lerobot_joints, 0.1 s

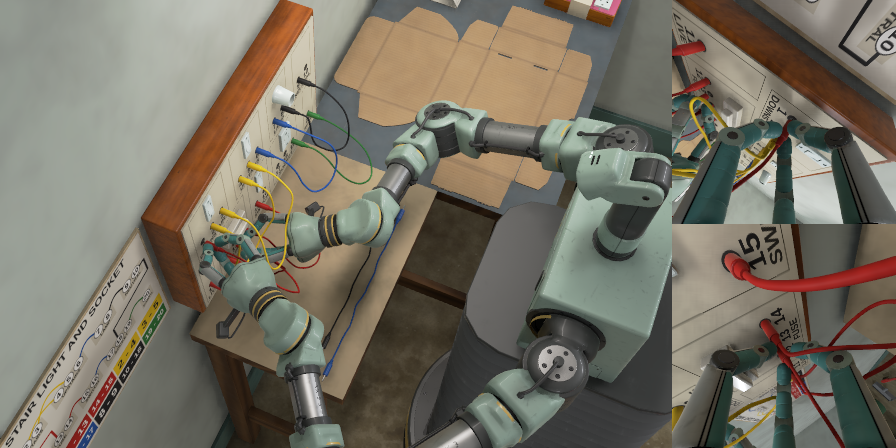R joints 67 9 -81 100 27 -78 -32, 625 130 203, 85 41 -34, -53 65 -54, 20, tips 0 -18 147, 15 9 147, -16 9 146. L joints 91 63 -86 116 50 -36 -53, 628 220 350, 85 -46 -26, 53 74 43, 8, tips 0 13 146, 10 -5 143, -10 -5 144. Torso joints 365. Base. Camera 155 766 1660, 20 -45 -87, -91 -41 0
{"right_j1.pos": 67.5, "right_j2.pos": 9.0, "right_j3.pos": -80.7, "right_j4.pos": 99.6, "right_j5.pos": 26.8, "right_j6.pos": -78.4, "right_j7.pos": -32.1, "right_grip.pos": 14, "right_thumb_x.pos": 0.0, "right_thumb_y.pos": -18.1, "right_thumb_z.pos": 146.6, "right_index_x.pos": 15.3, "right_index_y.pos": 9.0, "right_index_z.pos": 146.9, "right_middle_x.pos": -15.7, "right_middle_y.pos": 9.2, "right_middle_z.pos": 146.5, "left_j1.pos": 90.7, "left_j2.pos": 63.0, "left_j3.pos": -86.0, "left_j4.pos": 115.9, "left_j5.pos": 49.7, "left_j6.pos": -36.0, "left_j7.pos": -52.9, "left_grip.pos": 5, "left_thumb_x.pos": 0.0, "left_thumb_y.pos": 13.2, "left_thumb_z.pos": 146.0, "left_index_x.pos": 10.0, "left_index_y.pos": -5.3, "left_index_z.pos": 143.3, "left_middle_x.pos": -9.6, "left_middle_y.pos": -5.2, "left_middle_z.pos": 143.8, "t1.pos": 364.6, "forward.pos": 0.0, "left.pos": 0.0, "turn_left.pos": 0.0}

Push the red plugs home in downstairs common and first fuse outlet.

{"right_j1.pos": 67.5, "right_j2.pos": 9.0, "right_j3.pos": -80.8, "right_j4.pos": 99.5, "right_j5.pos": 26.8, "right_j6.pos": -78.3, "right_j7.pos": -32.1, "right_grip.pos": 14, "right_thumb_x.pos": 0.0, "right_thumb_y.pos": -18.1, "right_thumb_z.pos": 146.6, "right_index_x.pos": 15.4, "right_index_y.pos": 8.7, "right_index_z.pos": 146.6, "right_middle_x.pos": -16.1, "right_middle_y.pos": 9.5, "right_middle_z.pos": 146.2, "left_j1.pos": 90.7, "left_j2.pos": 62.8, "left_j3.pos": -86.0, "left_j4.pos": 115.5, "left_j5.pos": 49.7, "left_j6.pos": -35.8, "left_j7.pos": -53.1, "left_grip.pos": 0, "left_thumb_x.pos": 0.0, "left_thumb_y.pos": 13.7, "left_thumb_z.pos": 146.4, "left_index_x.pos": 5.5, "left_index_y.pos": -3.8, "left_index_z.pos": 141.3, "left_middle_x.pos": -5.1, "left_middle_y.pos": -3.7, "left_middle_z.pos": 141.8, "t1.pos": 364.6, "forward.pos": 0.0, "left.pos": 0.0, "turn_left.pos": 0.0}
